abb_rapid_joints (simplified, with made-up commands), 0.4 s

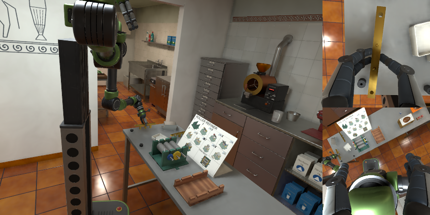R joints 90 101 135 -21 81 -12, 181 -246 1695, 43 0 -90, -2 -100 -1, 126, tips 0 -75 146, 12 74 147, -12 74 147. L joints 56 -10 96 43 -98 46, 348 434 917, 32 10 -94, 32 -95 1, 11, tips 0 14 144, 12 -15 147, -12 -15 146. Torso joints 823. Base. Camera 163 -1134 1666, 18 92 -34, 98 -16 10
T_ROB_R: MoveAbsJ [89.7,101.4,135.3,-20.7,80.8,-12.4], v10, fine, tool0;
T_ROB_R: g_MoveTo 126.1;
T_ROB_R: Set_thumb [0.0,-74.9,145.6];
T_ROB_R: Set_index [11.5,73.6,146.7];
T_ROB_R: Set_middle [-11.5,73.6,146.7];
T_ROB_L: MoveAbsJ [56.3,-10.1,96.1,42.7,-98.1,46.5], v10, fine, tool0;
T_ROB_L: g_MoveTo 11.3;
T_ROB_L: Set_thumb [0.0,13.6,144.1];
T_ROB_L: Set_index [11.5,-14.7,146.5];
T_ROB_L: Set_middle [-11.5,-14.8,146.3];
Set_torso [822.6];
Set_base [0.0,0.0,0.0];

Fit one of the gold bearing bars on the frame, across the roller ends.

T_ROB_R: MoveAbsJ [89.9,101.2,135.4,-20.6,80.8,-12.6], v10, fine, tool0;
T_ROB_L: MoveAbsJ [45.7,-15.9,104.8,44.0,-92.8,56.4], v150, fine, tool0;
T_ROB_L: g_MoveTo 0.5;
T_ROB_L: Set_thumb [0.0,-16.2,126.2];
T_ROB_L: Set_index [11.5,12.4,133.4];
T_ROB_L: Set_middle [-11.5,10.2,133.6];
Set_base [0.1,-0.1,0.0];
